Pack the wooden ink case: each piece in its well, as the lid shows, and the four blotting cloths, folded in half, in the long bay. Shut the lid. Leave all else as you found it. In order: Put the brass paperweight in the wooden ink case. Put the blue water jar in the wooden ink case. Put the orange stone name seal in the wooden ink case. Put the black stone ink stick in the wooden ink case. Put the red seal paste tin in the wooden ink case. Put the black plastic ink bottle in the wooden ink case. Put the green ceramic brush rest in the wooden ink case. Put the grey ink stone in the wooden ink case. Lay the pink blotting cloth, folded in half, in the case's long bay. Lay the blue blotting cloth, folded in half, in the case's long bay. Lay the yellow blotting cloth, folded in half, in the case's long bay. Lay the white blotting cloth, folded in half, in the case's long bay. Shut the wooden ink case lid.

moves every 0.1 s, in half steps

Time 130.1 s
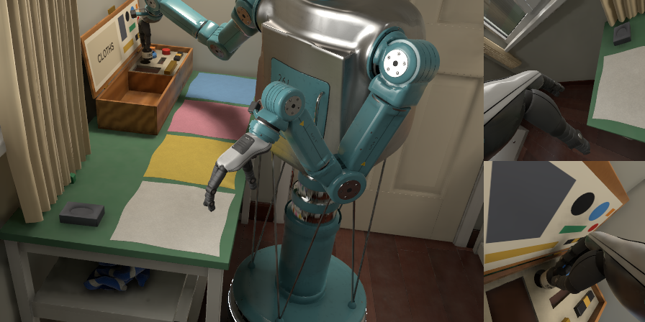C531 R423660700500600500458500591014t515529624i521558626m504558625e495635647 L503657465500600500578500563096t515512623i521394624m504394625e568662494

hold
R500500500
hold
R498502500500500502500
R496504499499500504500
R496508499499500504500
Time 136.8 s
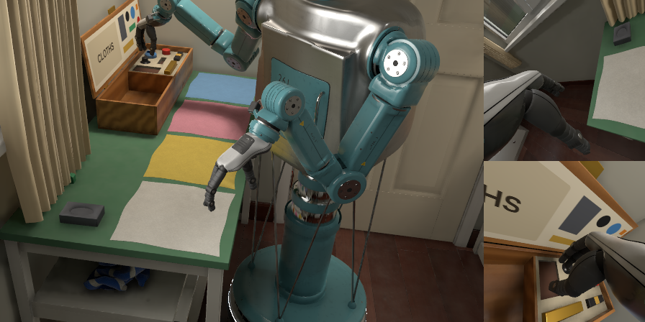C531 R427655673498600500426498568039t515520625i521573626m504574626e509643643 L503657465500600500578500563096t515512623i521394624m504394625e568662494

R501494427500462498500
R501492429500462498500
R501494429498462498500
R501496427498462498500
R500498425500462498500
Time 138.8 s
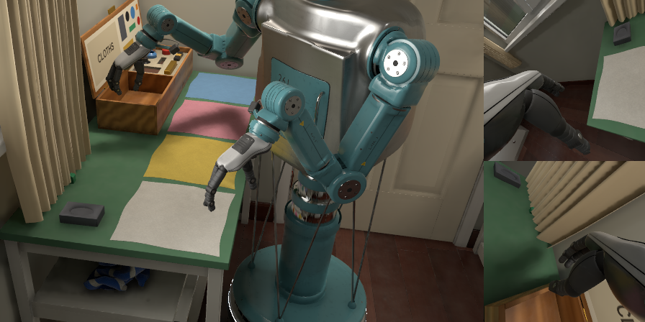C531 R425657589490599510420498440039t515520625i521573626m504574626e497641642 L503657465500600500578500563096t515512623i521394624m504394625e568662494

R495506416504462501500
R495506418504462503500
R495510418504464503500
R493518416503466505500
R491526418501466504500
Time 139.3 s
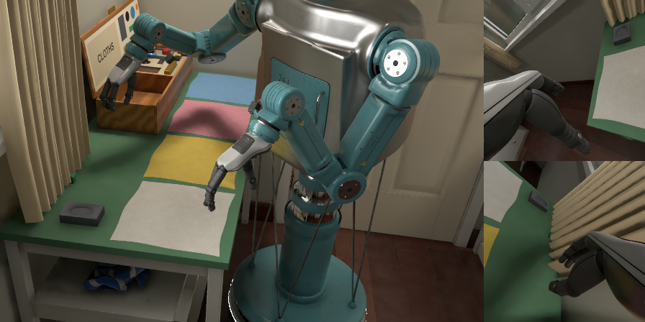C531 R424660567485598510444500417039t515520625i521573626m505574626e482637638 L503657465500600500578500563096t515512623i521394624m504394625e568662494

R489532417501468506500
R489538417501470508500
R487542417501470508500
R487542417501470508500
R485542415501470508500
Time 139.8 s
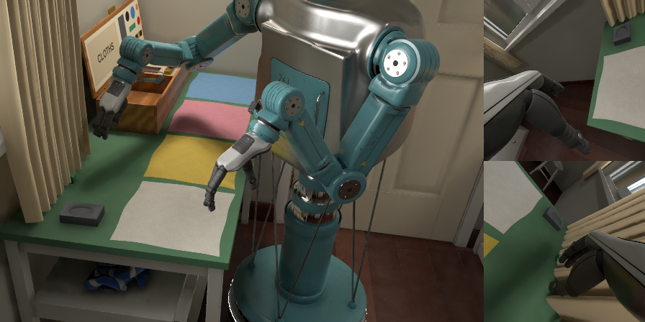C531 R421669546476597507470500405039t515520625i521573626m504574626e472640626 L503657465500600500578500563096t515512623i521394624m504394625e568662494

R485544415501472508500
R482544420501472508500
R479546428501474506500
R474544449499484504500
R470540469500494502500
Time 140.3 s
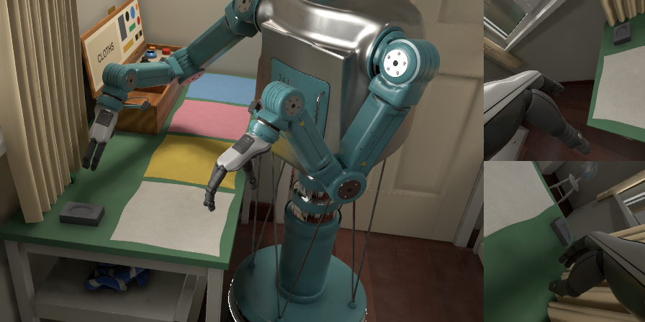C531 R415681527470595503492500400039t515520625i521573626m505574626e467644609 L503657465500600500578500563096t515512623i521394624m504394625e568662494

R474530486
R481522493
hold
hold
R500500500
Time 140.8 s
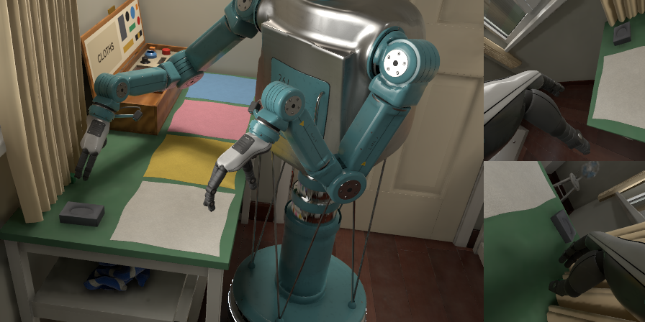C531 R411686524469595503492500400039t515520625i521573626m504574626e466645606 L503657465500600500578500563096t515512623i521394624m504394625e568662494

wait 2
R498502500
R494504501
R490506500
R490506500
R490506500
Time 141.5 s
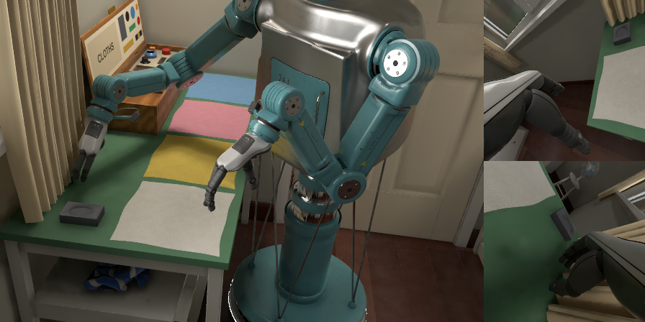C531 R410687524469595503492500400039t515520625i521573626m504574626e466645605 L503657465500600500578500563096t515512623i521394624m504394625e568662494

R490506500
R492506501
R492506501
R490506500
R490506500
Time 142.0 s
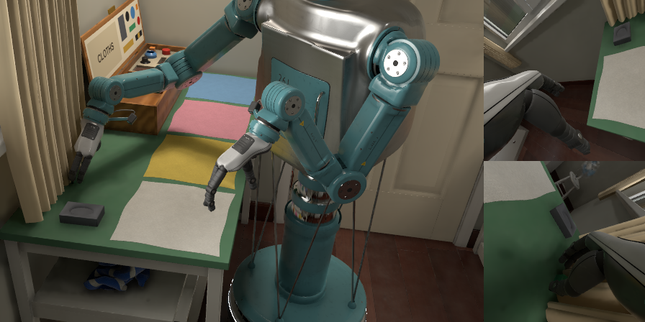C531 R407689525469595502492500400039t515520625i521573626m505574626e465644604 L503657465500600500578500563096t515512623i521394624m504394625e568662494

R490508500
R490506500
R488506502m499500500
R500500500
R502500502m498502501
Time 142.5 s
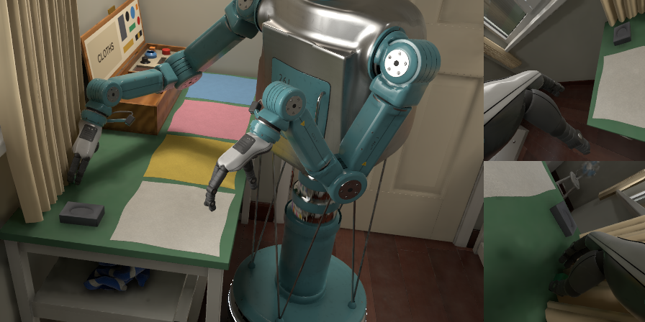C531 R406690524469595502493500400038t515520625i521573626m505573625e465644603 L504657465500600500578500563096t515512623i521394624m504394625e568662494

R500500502
hold
Rm499501500
hold
R496500501
hold
R493498503
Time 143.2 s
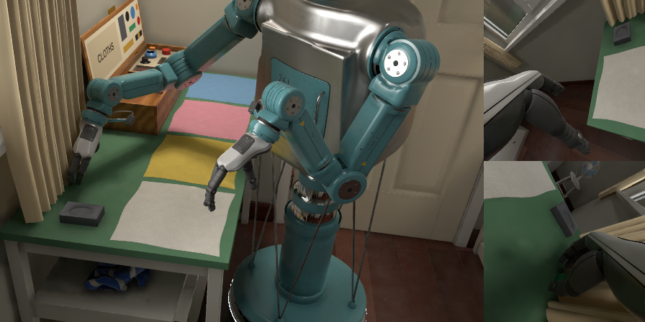C531 R406689525469595502493500400039t515519625i521573626m504574625e465644603 L504657465500600500578500563096t515512623i521394624m504394625e568662494

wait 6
R494500501
R492500501
Rm499501501
hold
hold
hold
hold
R498498502500502502500
R504496503
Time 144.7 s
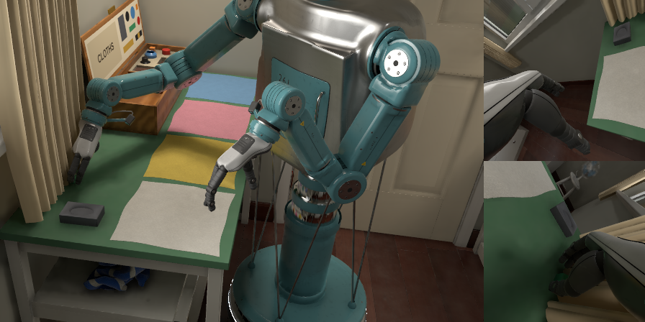C531 R406689525469595502493500400039t515519625i521573626m504574625e465644603 L504657465500600500578500563096t515512623i521394624m504394625e568662494

R507490509
R506484515
R503484521500502500500
R501484520m501499500
R499488518
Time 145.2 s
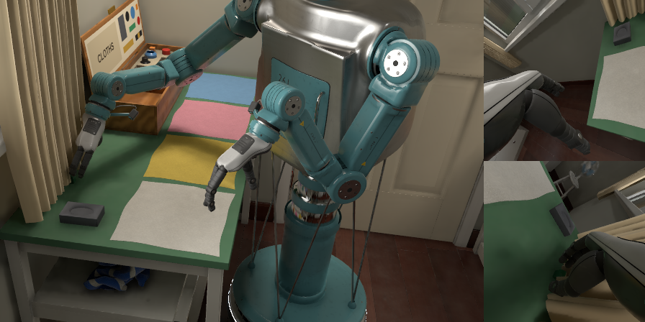C531 R407686528469595503491500400040t515519625i521573626m503575626e465644608 L503657465500600500578500563096t515512623i521394624m504394625e568662494

R498492514
hold
hold
hold
hold
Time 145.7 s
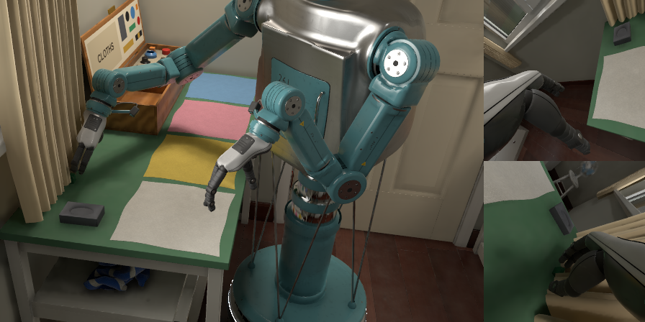C531 R407685530468595503491500400039t515519625i521573626m504574626e465643609 L503657465500600500578500563096t515512623i521394624m504394625e568662494

hold
R496500501
R494500501
R500500500500500500500
R500500500498498498500
R502500500499498496500
hold
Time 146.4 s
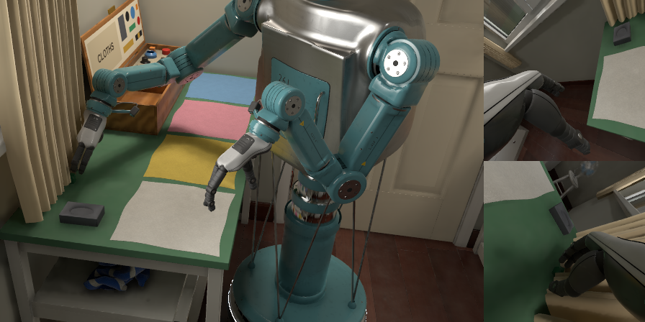C531 R407685530467594503491500400039t515519625i521573626m504574626e465643610 L503657465500600500578500563096t515512623i521394624m504394625e568662494

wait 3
R502500500500498500500
R502502500501498504500
R504502499501498508500
R506502499500498510500
R508502499500500510500
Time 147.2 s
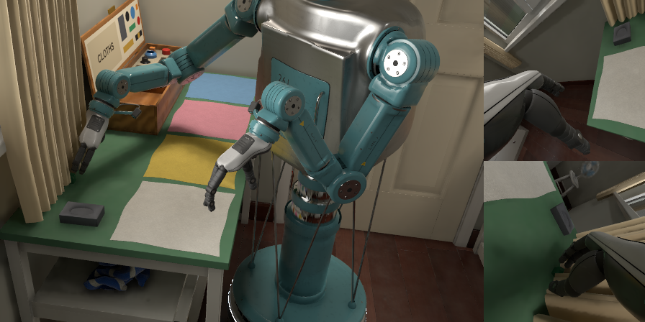C531 R408685530463593503492500400039t515519625i521573626m504574626e467644611 L503657465500600500578500563096t515512623i521394624m504394625e568662494

R506502499502500512500
R506502499502498512500
R506502499500498512500
R504500499500500510500
R502500498501500506500
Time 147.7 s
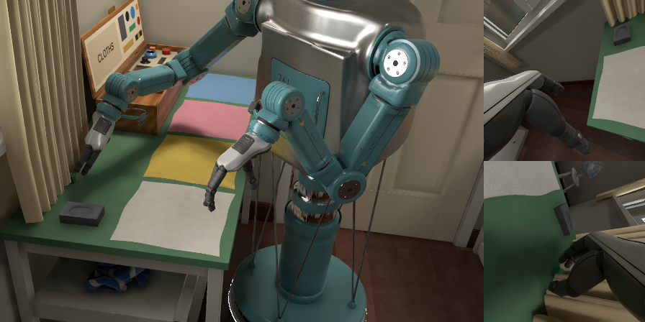C531 R409685530453588503493500400039t515519625i521573626m504574626e469645613 L503657465500600500578500563096t515512623i521394624m504394625e568662494

R502500500501500504500
hold
hold
hold
R498502500
hold
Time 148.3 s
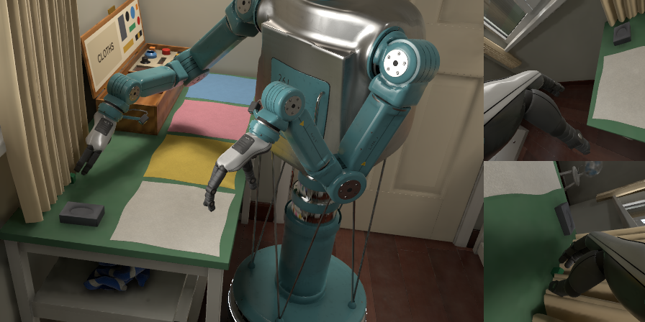C531 R409685530451587504493500400039t515519625i521573626m504574626e470646613 L503657465500600500578500563096t515512623i521394624m504394625e568662494

R496500499
R494500499
hold
R496500499
R496498499500500502500
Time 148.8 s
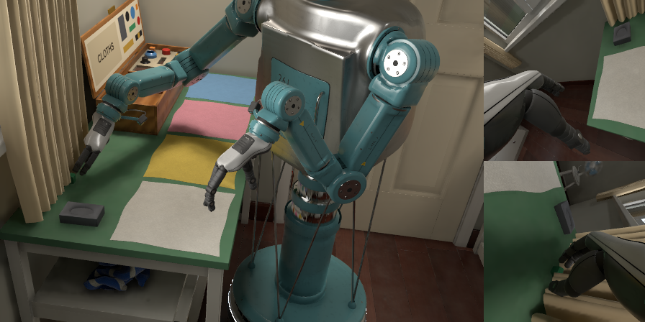C531 R408685530451587504493500400039t515519625i521573626m504574626e469645612 L503657465500600500578500563096t515512623i521394624m504394625e568662494

R494500501
hold
R496500499
R496500499
R494500499
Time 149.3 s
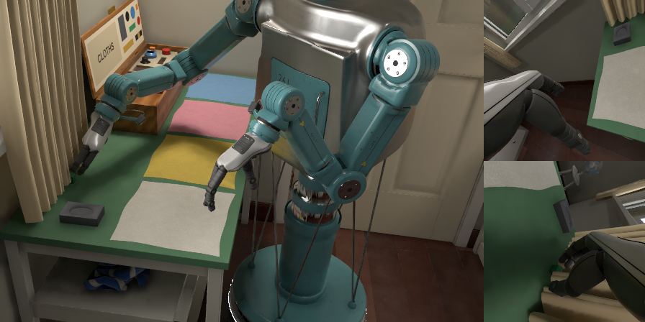C531 R407685530451587504493500400039t515519625i521573626m504574626e469645612 L503657465500600500578500563096t515512623i521394624m504394625e568662494

R496500501
R496500501
R496500501
R494500499
R496500499500500502500
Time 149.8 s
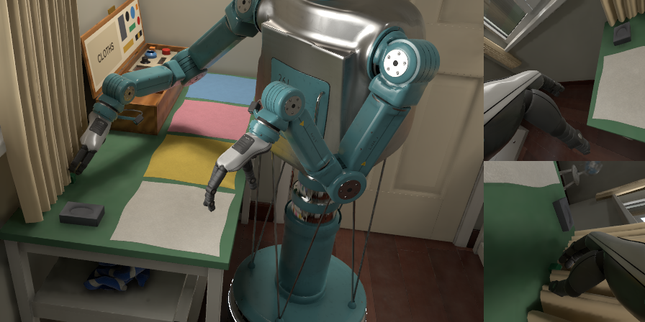C531 R405685530451587504493500400039t515519625i521573626m504574626e468645611 L503657465500600500578500563096t515512623i521394624m504394625e568662494

hold
Rm500501500
Rm500501499
hold
R500500500m499501499
R508498499
R520494499m499501500
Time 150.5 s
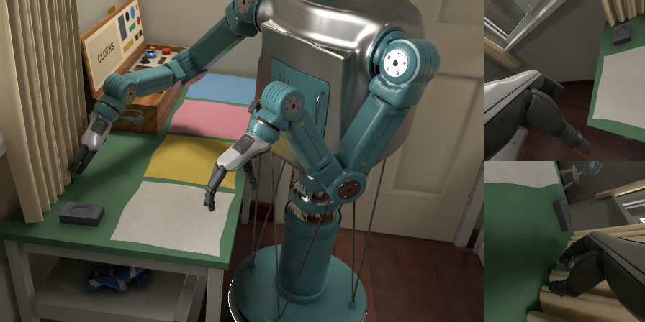C531 R406685530450586503493500400039t515519625i521573626m504574625e469645612 L503657465500600500578500563096t515512623i521394624m504394625e568662494

R535490497
R541488496500502500500m500500501
R535490495494512499500
R525492496488520500500
R514496498486526500500
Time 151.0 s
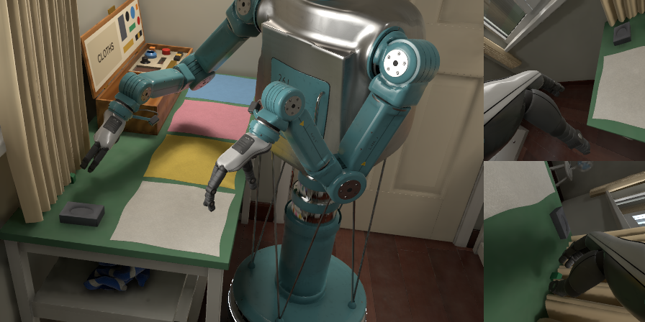C531 R415682529450587503483494402039t515519625i521573626m504574626e474649614 L503657465500600500578500563096t515512623i521394624m504394625e568662494

R508496499486528500500
R509496497486528500500
R509496497486526502500
R509496497486526502500
R509496497486528502500
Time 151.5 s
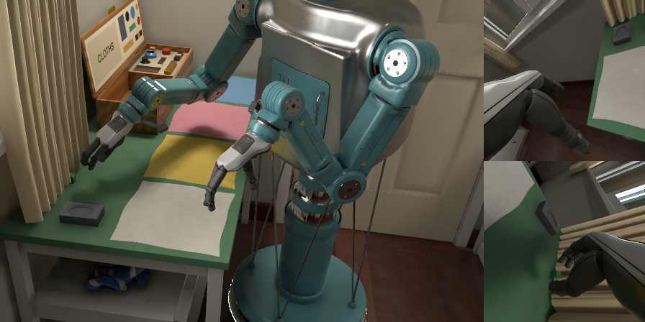C531 R417681528451587504462483409039t515519625i521573626m504574626e484656610 L503657465500600500578500563096t515512623i521394624m504394625e568662494

R509496495486528500500
R509498497486528500500
R507496497486528502500
R507496497486528502500
R509496497488526502500
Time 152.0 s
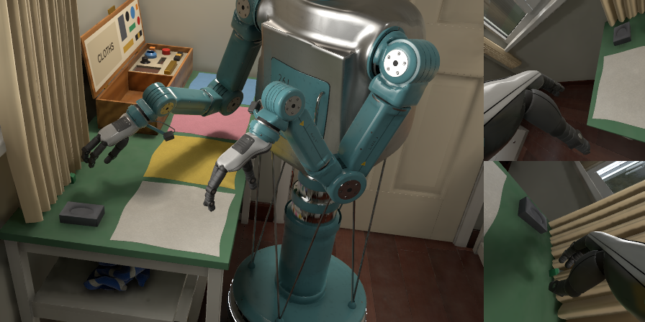C531 R419680528452588504438470427039t515519625i521573626m504574626e496662601 L503657465500600500578500563096t515512623i521394624m504394625e568662494

R509496497488526500500e535512471
R509496497486528500500e523508479
R509498497486528502500e517504484
R509498495486528502500e514504486
R509496495486526502500e511504483
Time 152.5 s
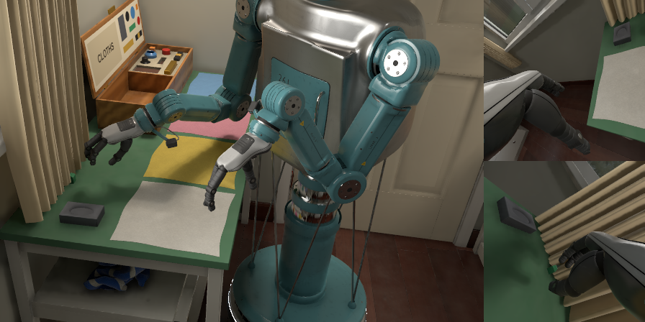C531 R421679527453588505423462449039t515519625i521573626m504574626e503664595 L503657465500600500578500563096t515512623i521394624m504394625e568662494

R507496497486526500500e509502483
R507496497486528500500e504502485
R509496497486528500500e502500484
R509496495486528502500e500502486
R509494497486528502500e496500485
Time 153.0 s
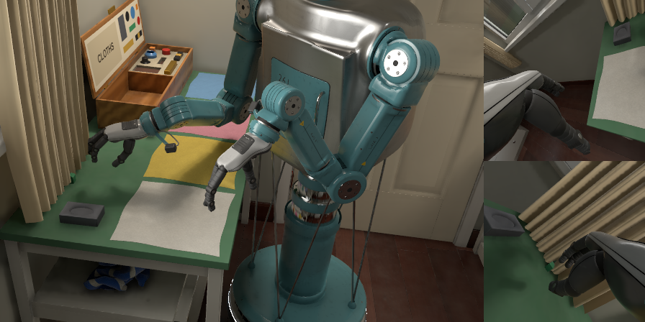C531 R423678526454589505414456475039t515519625i521573626m504574626e504665591 L503657465500600500578500563096t515512623i521394624m504394625e568662494

R509496497486526500500e494500485
R509496497486526500500e493498483
R507496497486526500500e491498482
R507496497488524500500e486498486
R507498497490520500500e483496491
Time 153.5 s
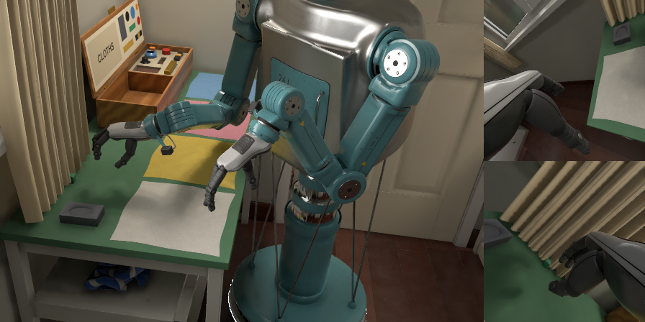C531 R425677525455589504411455499039t515519625i521573626m504574626e502664587 L503657465500600500578500563096t515512623i521394624m504394625e568662494

R502500498494514501500e482496497
R502500500496508499500
hold
hold
hold
Rt505502500i500505500
